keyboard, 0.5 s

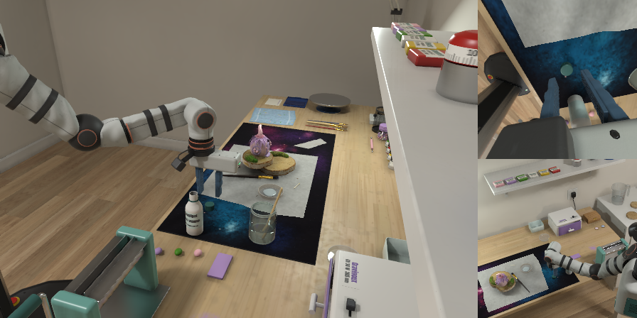R -87 520 840, 0 100 0, 96 0 -29, 40. Camera 585, 1 45 89, 100 -2 0

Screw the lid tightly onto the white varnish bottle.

> d3 f25 s1 x4
